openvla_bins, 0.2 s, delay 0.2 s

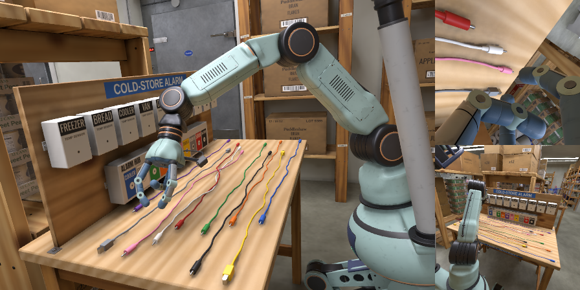R -140 132 661, -13 94 -31, -33 -34 -88, 34, tips 0 28 102, 20 11 147, -20 11 147. Base. Camera 371, -8 -96 -26

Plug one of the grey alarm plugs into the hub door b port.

130 146 130 126 121 125 60 128 128 128 128 128 128 128 128 128 128 128 128
